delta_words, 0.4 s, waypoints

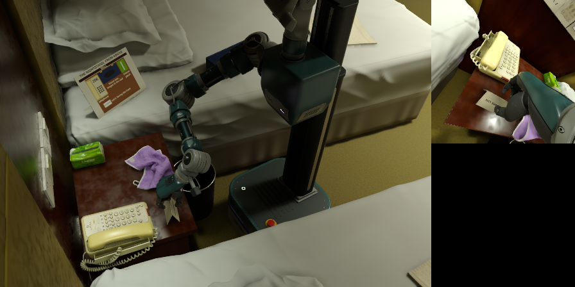R -166 1159 809, 0 100 0, -98 0 -18, 19, tips 15 23 125, 15 71 125, 6 43 71, -10 41 62, -21 40 56. Base. Camera 1212, 0 72 69, 100 1 0

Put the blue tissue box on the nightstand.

R up 44 away 4 ccw 1 open 2t500497500i500502500m500500504r500500503l500500502 B500500500
